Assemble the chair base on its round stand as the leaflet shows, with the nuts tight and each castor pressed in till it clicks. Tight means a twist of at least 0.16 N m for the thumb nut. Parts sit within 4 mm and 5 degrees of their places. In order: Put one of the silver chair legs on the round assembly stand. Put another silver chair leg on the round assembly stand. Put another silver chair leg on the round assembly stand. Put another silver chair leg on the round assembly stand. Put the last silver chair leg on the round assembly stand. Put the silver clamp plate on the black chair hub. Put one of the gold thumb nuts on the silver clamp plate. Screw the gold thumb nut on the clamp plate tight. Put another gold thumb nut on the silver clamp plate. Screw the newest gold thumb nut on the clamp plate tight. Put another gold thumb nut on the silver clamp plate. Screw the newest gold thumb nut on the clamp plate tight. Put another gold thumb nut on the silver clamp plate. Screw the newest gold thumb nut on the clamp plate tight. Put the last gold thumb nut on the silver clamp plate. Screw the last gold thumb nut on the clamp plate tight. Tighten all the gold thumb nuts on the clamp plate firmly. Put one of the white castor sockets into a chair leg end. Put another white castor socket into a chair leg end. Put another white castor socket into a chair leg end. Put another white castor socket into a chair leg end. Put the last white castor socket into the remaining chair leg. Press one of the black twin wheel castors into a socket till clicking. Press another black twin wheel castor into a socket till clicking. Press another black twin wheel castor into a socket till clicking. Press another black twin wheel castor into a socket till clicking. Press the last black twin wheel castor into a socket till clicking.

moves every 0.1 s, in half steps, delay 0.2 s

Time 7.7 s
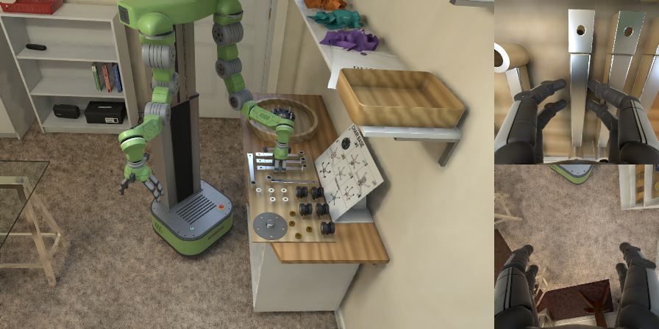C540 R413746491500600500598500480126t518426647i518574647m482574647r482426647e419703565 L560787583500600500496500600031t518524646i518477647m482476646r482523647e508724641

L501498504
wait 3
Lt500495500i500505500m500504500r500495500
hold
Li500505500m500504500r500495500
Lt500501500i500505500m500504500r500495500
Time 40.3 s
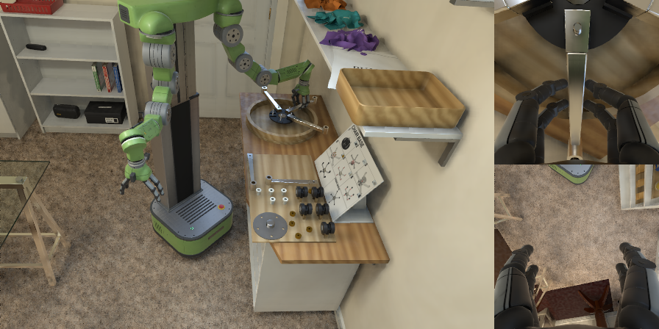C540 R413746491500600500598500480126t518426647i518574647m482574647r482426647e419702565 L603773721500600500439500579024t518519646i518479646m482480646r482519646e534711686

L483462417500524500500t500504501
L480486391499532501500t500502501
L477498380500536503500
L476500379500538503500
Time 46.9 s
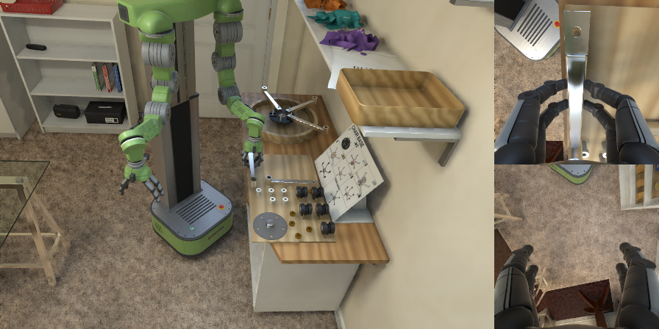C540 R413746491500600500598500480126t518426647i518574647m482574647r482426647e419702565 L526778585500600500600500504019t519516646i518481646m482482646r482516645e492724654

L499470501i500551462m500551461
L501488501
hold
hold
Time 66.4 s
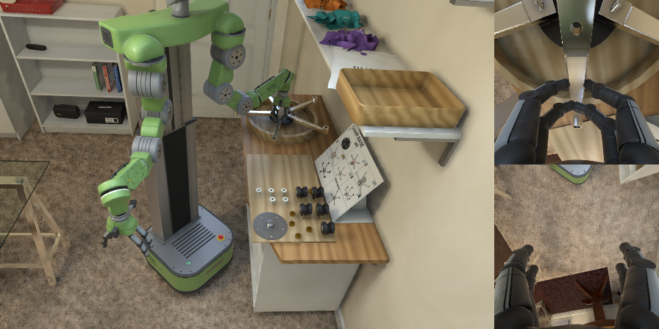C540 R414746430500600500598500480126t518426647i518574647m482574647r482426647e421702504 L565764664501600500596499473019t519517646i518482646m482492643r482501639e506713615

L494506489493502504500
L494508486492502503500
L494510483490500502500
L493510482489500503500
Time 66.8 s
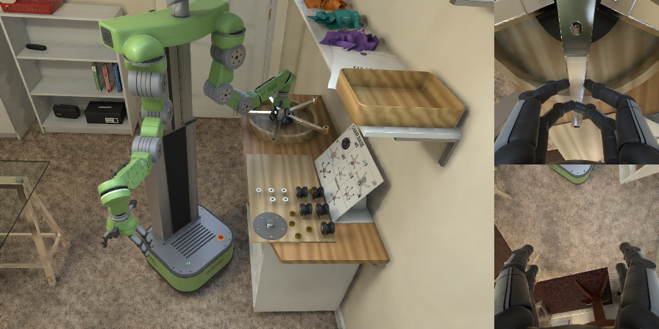C540 R414746430500600500598500480126t518426647i518574647m482574647r482426647e421702504 L564766661498600495596500472019t519517646i518482646m482492643r482501639e507712615

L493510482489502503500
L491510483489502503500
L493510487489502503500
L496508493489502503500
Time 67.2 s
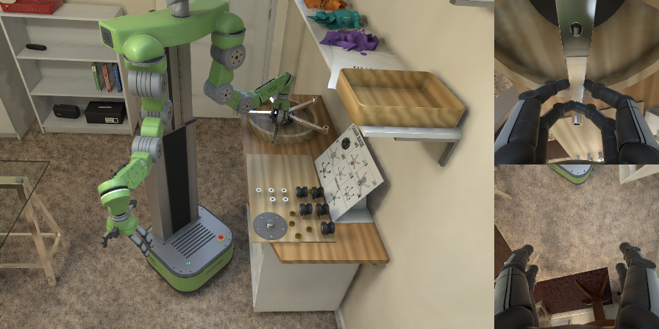C540 R414746430500600500598500480126t518426647i518574647m482574647r482426647e421702504 L563769657496599487596500471019t519517646i518482646m482492643r482501639e507712615

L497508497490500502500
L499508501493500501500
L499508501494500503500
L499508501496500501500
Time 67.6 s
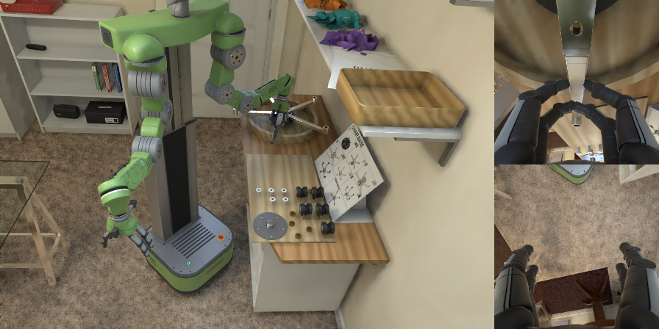C540 R414746430500600500598500480126t518426647i518574647m482574647r482426647e421702504 L562771656494598480596500471019t519517646i518482646m482492643r482501639e509712617

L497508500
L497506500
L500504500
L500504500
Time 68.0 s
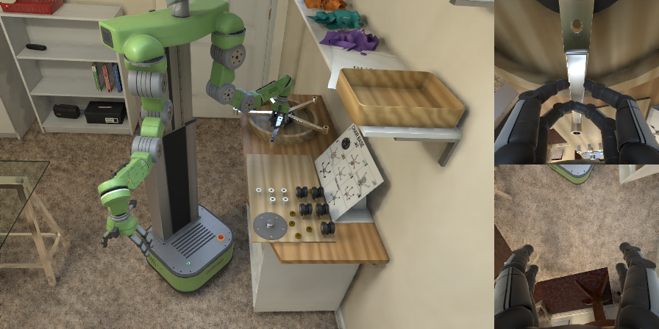C540 R414746430500600500598500480126t518426647i518574647m482574647r482426647e421702504 L562773656493597478596500471019t519517646i518482646m482492643r482501639e509712618

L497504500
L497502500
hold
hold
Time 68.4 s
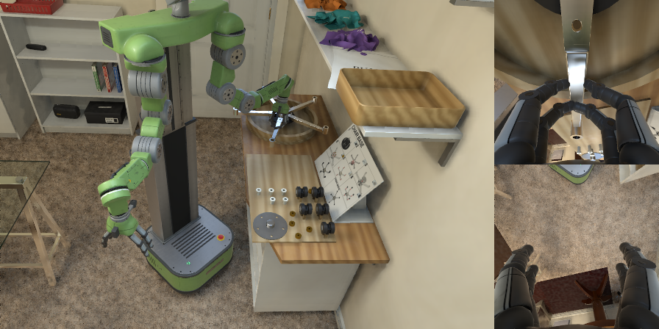C540 R414746430500600500598500480126t518426647i518574647m482574647r482426647e421702504 L562774656493597478596500471019t519517646i518482646m482492643r482501639e509713618

L499502499t500477490i501533483m500523487r500484491
Lt500492497i500512496m500508496r500494497
Lt500501500i500500501m500499500r500500501
Lt500501500i500499500r500501500
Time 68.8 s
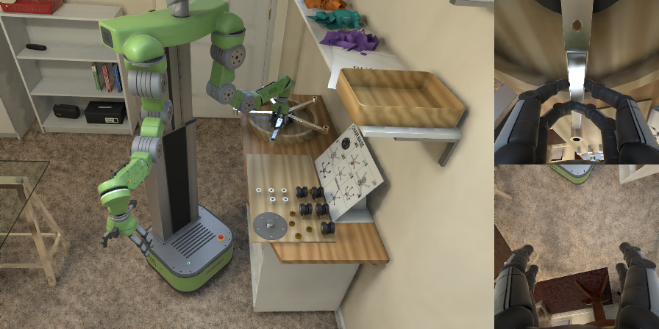C540 R414746430500600500598500480126t518426647i518574647m482574647r482426647e421702504 L562774656493597478596500471020t519518646i518482646m482491643r482501639e509713618

Lt500501500i500499500m500499500r500502500
Lt500502500i500499500m500499500r500502500
L499500501t500505500i500495500m500493501r500508502
Lt500506500i500495499m500488502r500515504
Lt500503500m500484503r500516505
Li500499500m500484503r500513504
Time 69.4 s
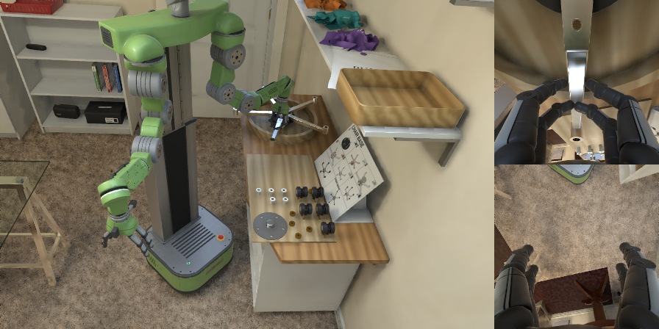C540 R414746429500600500598500480126t518426647i518574647m482574647r482426647e421702504 L562774656493597478596500471029t519523646i518477647m482488643r482507641e509713618

Lm500494501r500509503
L500500500507500499500m500500501r500506502
L500500500513500496500
L499502499517498494500
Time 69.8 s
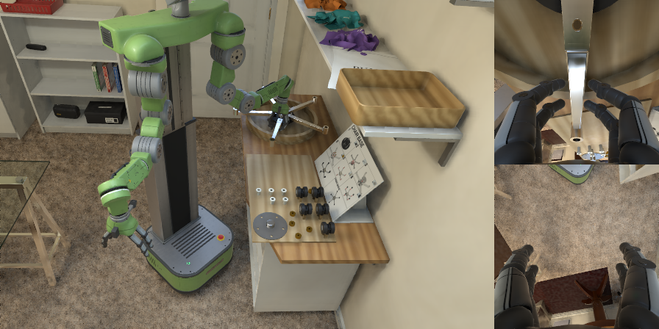C540 R414746429500600500598500480126t518426647i518574647m482574647r482426647e421702504 L562774656493598479596500471034t519525646i518475647m482473646r482522646e509713617

L499506499520496494500m500501500
L499508499520498494500
L497510500517498494500
L499508501511498497500
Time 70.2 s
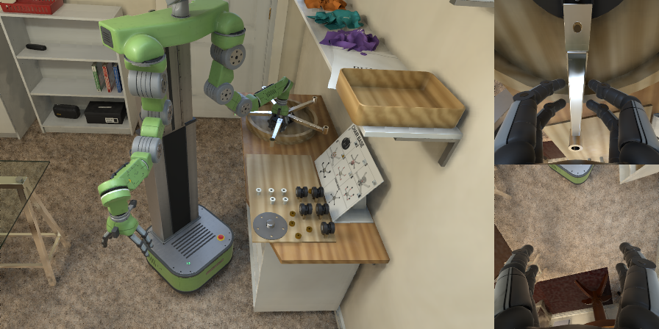C540 R414746429500600500598500480126t518426647i518574647m482574647r482426647e421702504 L563775656497600492596500472033t519525646i518475647m482475647r482524646e504716612

L500506500506500497500
hold
L499502501501500499500
hold
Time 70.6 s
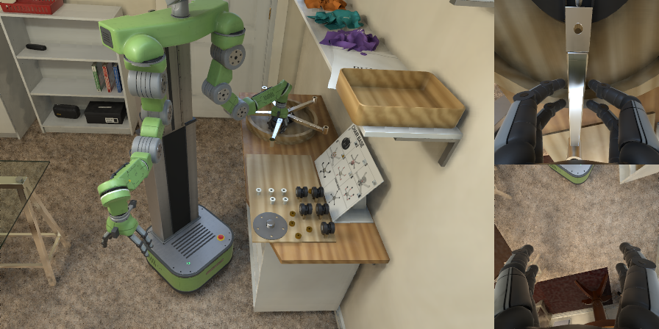C540 R414746429500600500598500480126t518426647i518574647m482574647r482426647e421702504 L563777656500600499596500473033t519525646i518475647m482475647r482524646e502718610

hold
hold
Lt500495500i500505500m500506500r500495500
L500500500500500503500t500490500m500510500r500490500
Lt500495500i500505500m500505500r500495500
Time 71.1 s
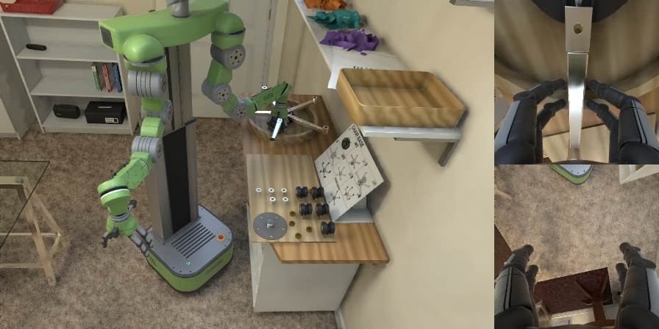C540 R414746429500600500598500480126t518426647i518574647m482574647r482426647e421702504 L563777656500600500596500473029t519522646i518477647m482478647r482522646e501718610

L499498501500500500500t500495500i500505500m500506500r500495500
Lt500492497i500512496m500513495r500490496
L499496501t500476488i500533483m500534482r500468483
L500482500t500464478i500548467m500549465r500453466
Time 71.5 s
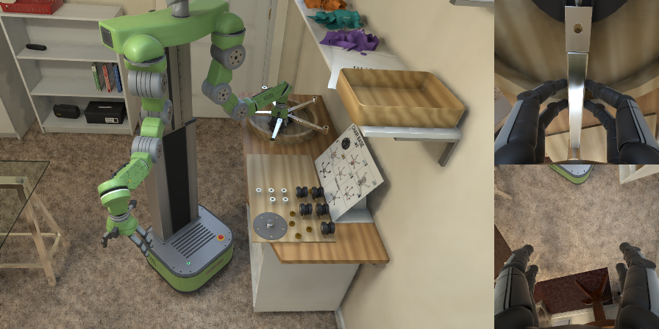C540 R414746429500600500598500480126t518426647i518574647m482574647r482426647e421702504 L563777656499600500596501473022t519518647i518480647m482481647r482518647e502718610

L500464500t500464477i500548466m500549464r500452465
L499450501i500549465m500549463
L500444503t500465477i500549464m500550462r500453464
L503452514t500464477i500550462m500551461r500452463
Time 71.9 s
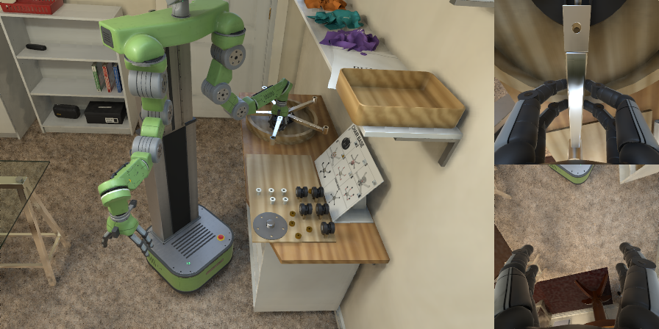C540 R414746430500600500598500480126t518426647i518574647m482574647r482426647e421702504 L563771656500600500596501473019t519516645i518481646m482482646r482516645e502716610

L505468527t499463476i500551461m500551459r500451462
L507484532
L507494532
L504498521
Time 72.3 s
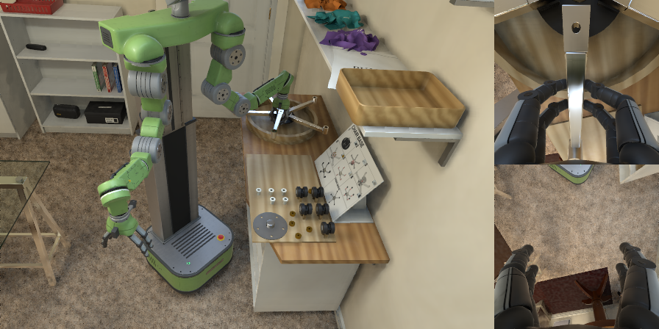C540 R414746429500600500598500480126t518426647i518574647m482574647r482426647e421702504 L564764661500600500596501473019t518516645i518481646m482482646r482516645e505713613

L500498508
hold
hold
hold
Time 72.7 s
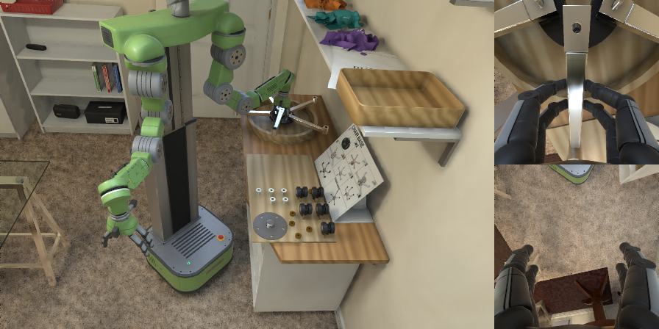C540 R414746430500600500598500480126t518426647i518574647m482574647r482426647e421702504 L565764664499600500596501473019t518516645i518481646m482482646r482515645e507713615

hold
hold
L500502500499500499500
L499506499499502499500
L497508500
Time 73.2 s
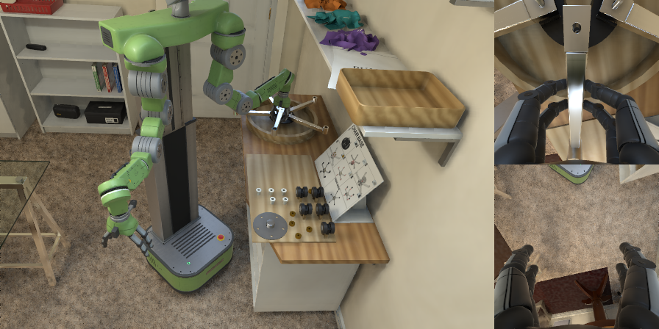C540 R414746430500600500598500480126t518426647i518574647m482574647r482426647e421702504 L565764663500600500596501473019t518516645i518481646m482482646r482515645e506713614

L497508500
L499512501
L500514500
L497508500
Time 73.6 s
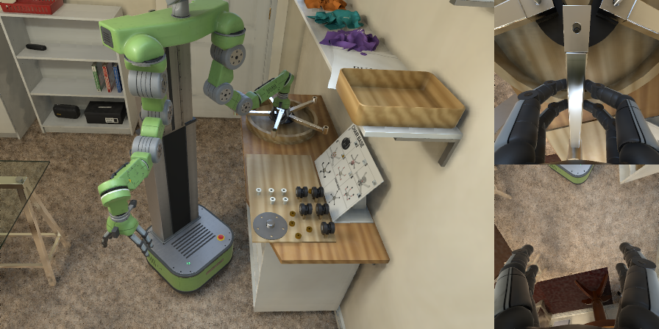C540 R414746429500600500598500480126t518426647i518574647m482574647r482426647e421702504 L565767663500600500596500472019t518516645i518481646m482482646r482515645e506714614

L497500500
hold
hold
L500518500
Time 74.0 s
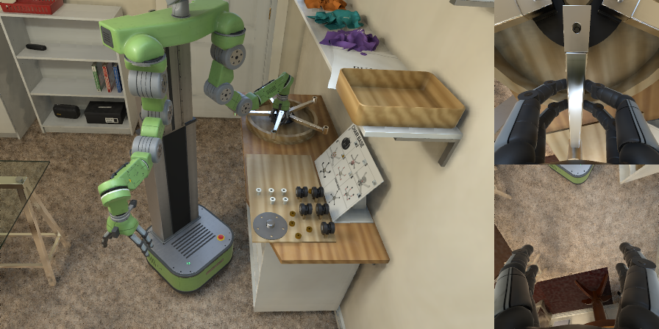C540 R414746430500600500598500480126t518426647i518574647m482574647r482426647e421702504 L565769663500600500596500472019t518516645i518481646m482482646r482515645e506714614

L500540500
L499540501
L497528500
L497514500
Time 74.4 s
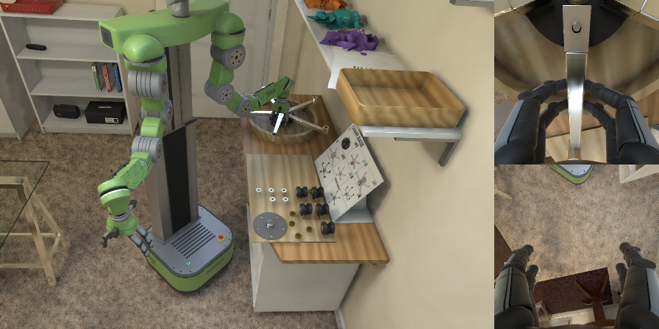C540 R414746430500600500598500480126t518426647i518574647m482574647r482426647e421702504 L565776663500600500596500472019t518516645i518481646m482482646r482515645e506716614

hold
hold
L497500500t500480490i500531485m500531484r500471485
Lt500499500i500501500m500501500r500499500
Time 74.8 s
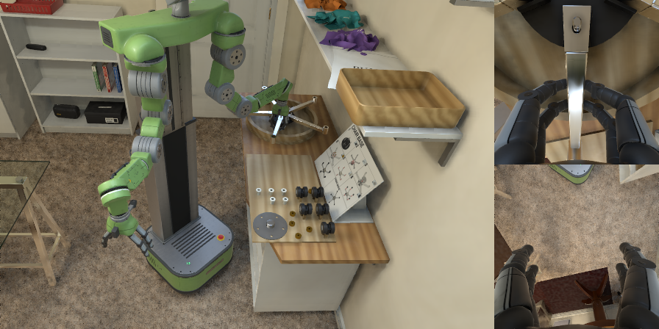C540 R414746429500600500598500480126t518426647i518574647m482574647r482426647e421702504 L565777663500600500596500472019t518516645i518481646m482482646r482516645e506717614

L499498501t500501500i500499500m500499500r500501500
L500494500t500501500i500499500m500499500r500501500
L500476500t500501500i500499500m500499500r500500499
L501456496t500502500i500498500m500498500r500501500
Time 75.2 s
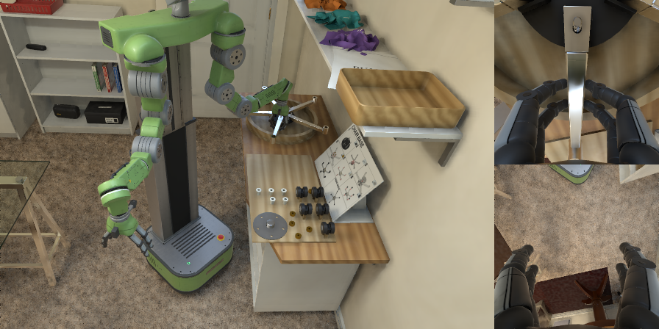C540 R414746429500600500598500480126t518426647i518574647m482574647r482426647e421702504 L565777663500600500596500472024t518519646i518479647m482480647r482518646e506717614

L508448472500510500500t500506500i500495500m500494500r500507500
L518454439500522500500i500496500
L529472411500532500500
L536492392499538501500t500502501
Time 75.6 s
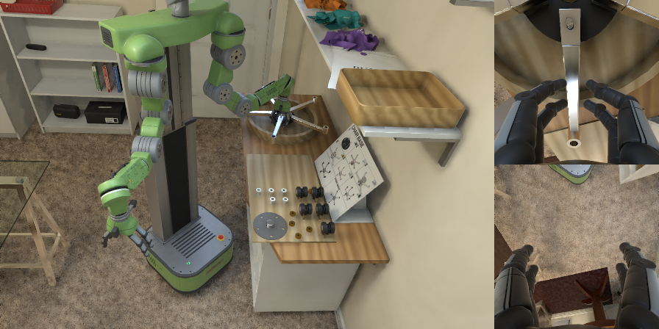C540 R414746430500600500598500480126t518426647i518574647m482574647r482426647e421702504 L567767657500600500593500464032t518524646i518475647m482475647r482523646e505714612

L535500384497542500500r500501501
L531500382499542499500
L525500382499542499500
L521500381497544500500
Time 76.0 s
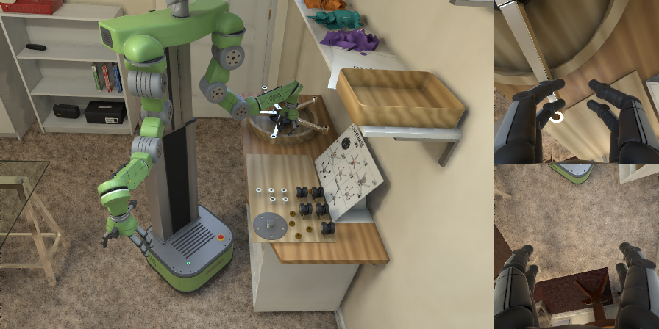C540 R414746429500600500598500480126t518426647i518574647m482574647r482426647e421702504 L575766632500600501579500438035t518526647i518474647m482474647r482526647e503714605

L517498380497544500500
L513500378497544500500
L507500378497544500500
L503500380499542499500
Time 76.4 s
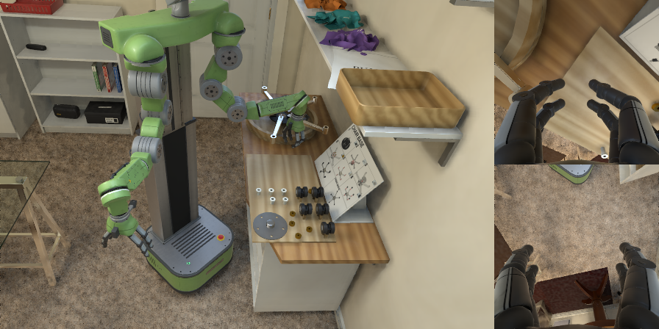C540 R414746429500600500598500480126t518426647i518574647m482574647r482426647e421702504 L579766605500600501554501416035t518526647i518474647m482474647r482526647e503714601

L497500380499542499500
L492500380497542500500
L486500380497542500500
L482500379497542500500
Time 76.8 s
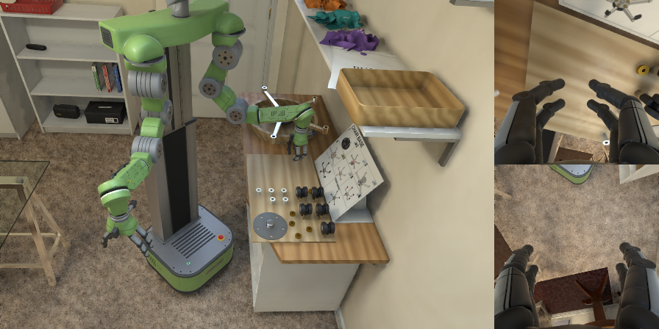C540 R414746429500600500598500480126t518426647i518574647m482574647r482426647e421702504 L579766579500600501525501403035t518526647i518474647m482474647r482526647e505714597

L477498380497540500500
L473498382497540500500
L466500383497540500500
L462500384497538500500
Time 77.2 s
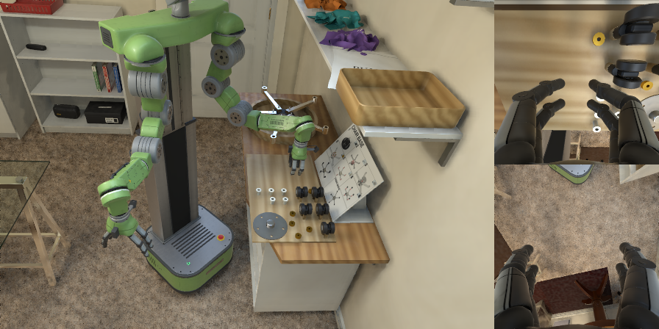C540 R414746429500600500598500480126t518426647i518574647m482574647r482426647e421702504 L574766552500600501494501400035t518526647i518474647m482474647r482526647e508713590

L458500386497536500500
L452500389497536500500
L444498392499536501500
L438498395499534501500
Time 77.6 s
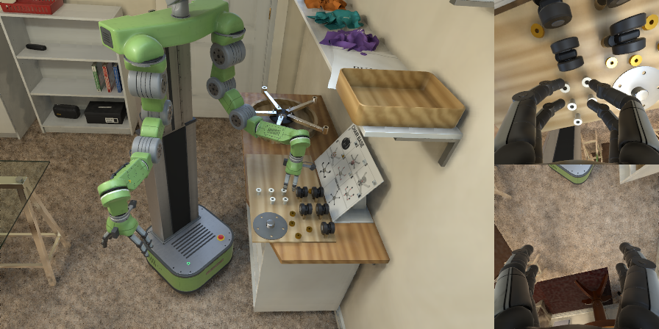C540 R414746429500600500598500480126t518426647i518574647m482574647r482426647e421702504 L565766527501600501467501406035t518526647i518474647m482474647r482526647e510712581

L439502399497532500500
L439506405497530500500
L445518416497526500500
L455532428497522500500
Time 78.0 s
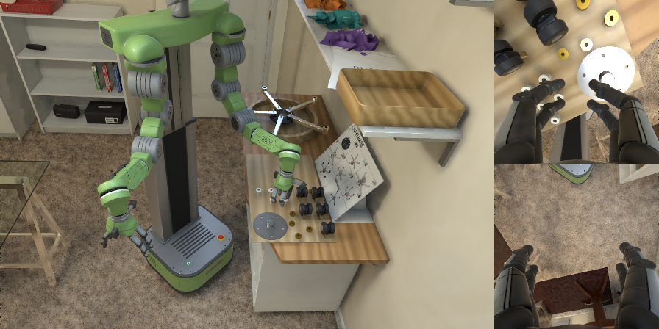C540 R414746429500600500598500480126t518426647i518574647m482574647r482426647e421702504 L551767504501600501445501417035t518526647i518474647m482474647r482526647e510709569

L471542455496514501500
L488544480496506501500
L497530497497502500500
L499510501
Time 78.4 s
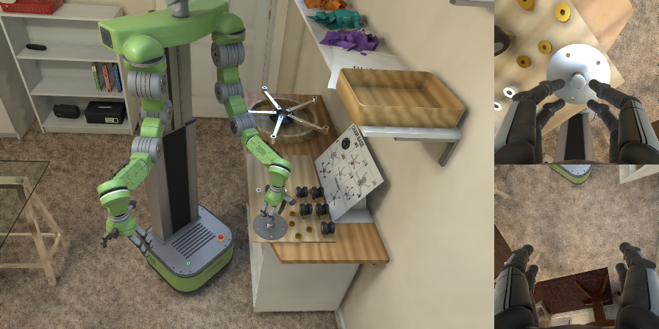C540 R414747429500600500598500480126t518426647i518574647m482574647r482426647e421702504 L545775493500600501435501424035t518526647i518474647m482474647r482526647e510709562

hold
hold
hold
hold
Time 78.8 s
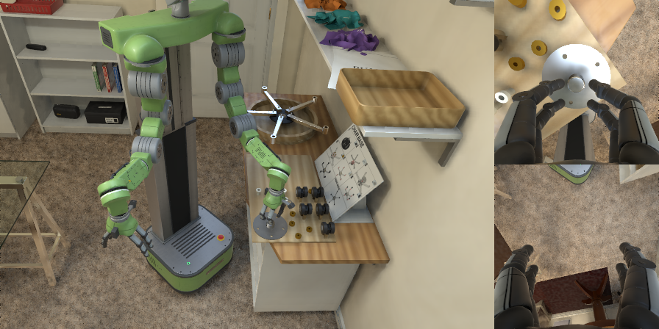C540 R414746429500600500598500480126t518426647i518574647m482574647r482426647e421702504 L544776493500600500435500424035t518526647i518474647m482474647r482526647e510710562

hold
L501500504
L503500506
hold
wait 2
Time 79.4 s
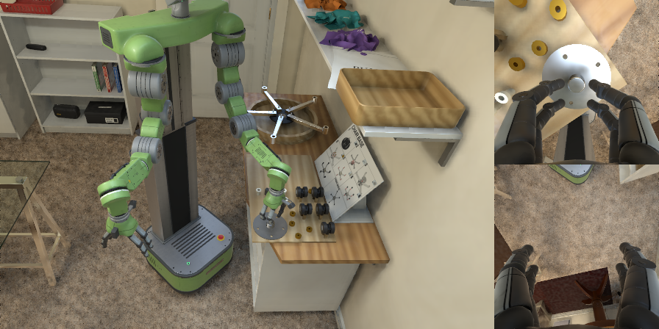C540 R414746429500600500598500480126t518426647i518574647m482574647r482426647e421702504 L545777494500600500435500424035t518526647i518474647m482474647r482526647e510710563

L501510501501514501500i500501500m500501500
L501526501501526501500
L500538503500520500500
L500542503499510499500
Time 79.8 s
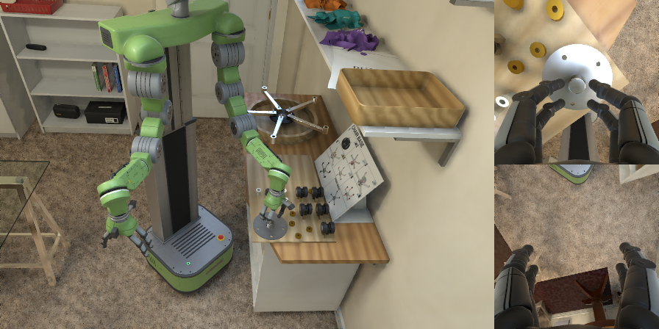C540 R414746429500600500598500480126t518426647i518574647m482574647r482426647e421702504 L545780493500600501428500430035t518526647i518475647m482474647r482526647e510710562

L500536503
L500526503
L500514503499500501500
hold
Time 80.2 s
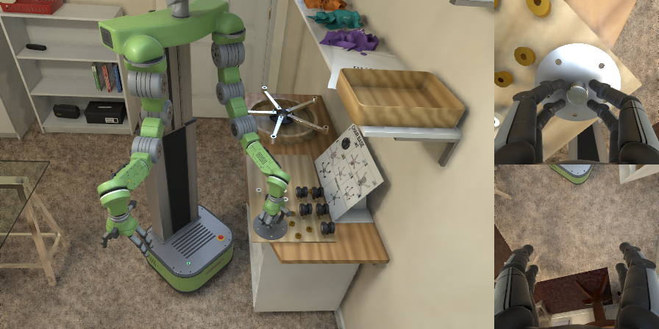C540 R414746429500600500598500480126t518426647i518574647m482574647r482426647e421702504 L545788494500600501425500434034t518525647i518475647m482474647r482525647e510711561

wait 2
Lt500493500i500505500m500506500r500494500
Lt500488500i500511500m500512500r500488500
Lt500494498i500508498m500509498r500491498
Lt500479490i500531486m500531486r500469486
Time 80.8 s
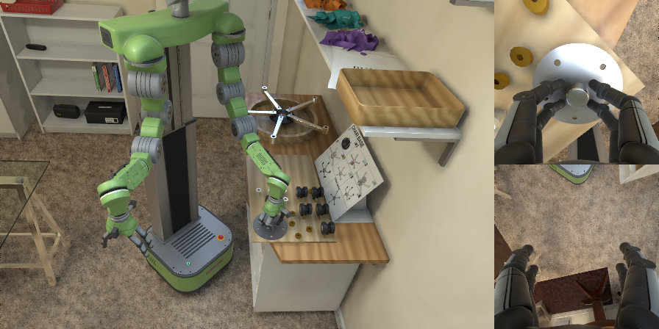C540 R414746429500600500598500480126t518426647i518574647m482574647r482426647e421702504 L545788493500600500425500434029t518522647i518477647m482477647r482523647e511711561

Lt500467480i500545469m500545469r500454468
L500498503t500463476i500547463m500548462r500451461
Lt499467478i500546463r500451461
hold
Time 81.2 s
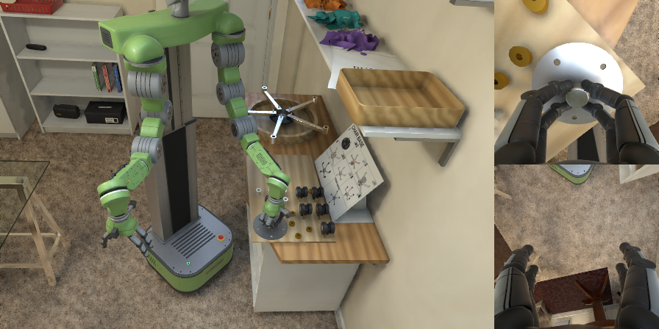C540 R414746429500600500598500480126t518426647i518574647m482574647r482426647e421702504 L545788494499600500425500433006t520511644i518488644m482488644r482515645e511711561

Lt497486490i500541469m500539469r500453465
Lt497490493i500536475m500535475r500457471
Lt497493496i500532479m500531479r500461476
Lt497495497i500530482m500528482r500463479
L500486503t497496498i500527484m500526484r500466481
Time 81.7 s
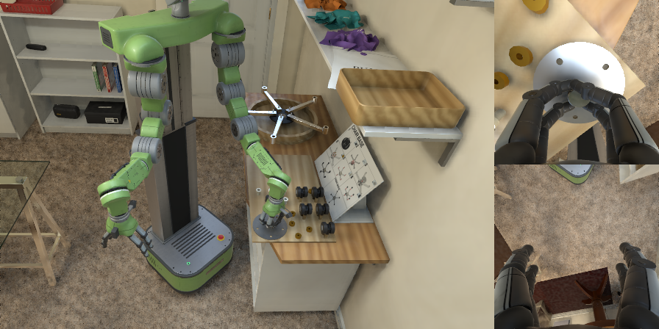C540 R414746429500600500598500480126t518426647i518574647m482574647r482426647e421702504 L545788494499600501425500433000t522498638i518490644m482491644r482516646e511711561

L500462503t497497499i500525486m500524486r500468483
L501430501t497498499i500523487m500522487r500469484
L503400503t497499500i500521489m500520489r500471486
L516390521500492500500t497500500i500519490m500518490r500473487
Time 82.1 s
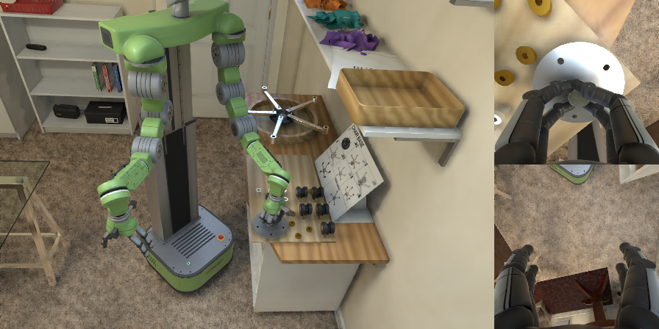C540 R414746429500600500598500480126t518426647i518574647m482574647r482426647e421702504 L545781494499600500425500434000t522499639i518490644m482491644r482517646e510710562

L539404549500482500500t497501501i500518492m500517491r500474488
L560436573500474500500t497502501i500516492m500515492r500476489
L572466587501470501500i500515493m500514493
L575484595503466500500t497502501i500514493m500513493r500477489
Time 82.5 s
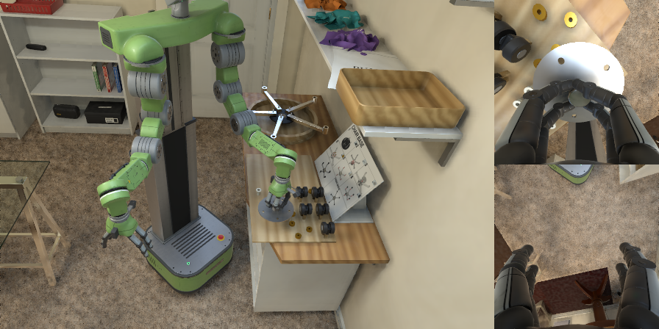C540 R414746429500600500598500480126t518426647i518574647m482574647r482426647e421702504 L553762503500600499434499425000t521501640i518491644m482491644r482517647e511707568

L573492600503464500500t497503502i500513494m500512494r500478490
L570494602501464499500
L565494605500464500500
L559494608500464500500i500512494r500479490
